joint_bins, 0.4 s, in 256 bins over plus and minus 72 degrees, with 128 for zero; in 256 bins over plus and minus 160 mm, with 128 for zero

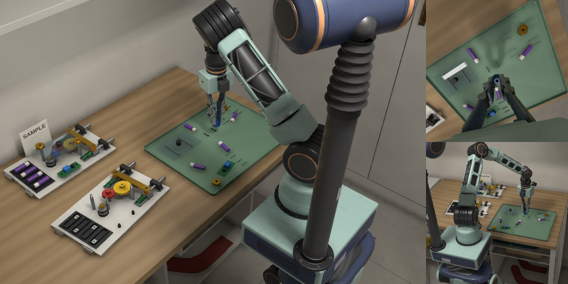R joints -9 44 -45 101 39 51 -37, 491 -200 83, 0 0 -100, -27 -96 0, 15. Torso joints 365. Base. Camera -357 794 1068, 50 -58 -64, -75 -66 0

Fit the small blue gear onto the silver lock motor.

99 119 125 140 125 124 150 15 128 128 128 128
